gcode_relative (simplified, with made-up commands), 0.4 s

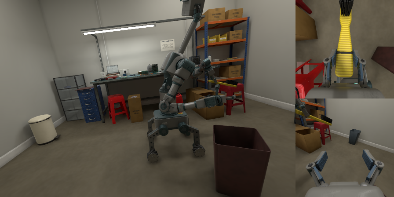R 409 -290 588, 86 50 -7, 50 -85 18, 96. L 507 76 648, 40 -1 -92, -5 -100 -1, 45. Base. Camera -180 -1191 893, -2 97 -26, 99 -2 -12

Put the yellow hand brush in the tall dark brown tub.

T2 G91 G1 X0.0 Y0.0 Z0.0 A0.0 B0.0 C0.0 S35.7
M100 (base) -45.3 2.2 -1.4
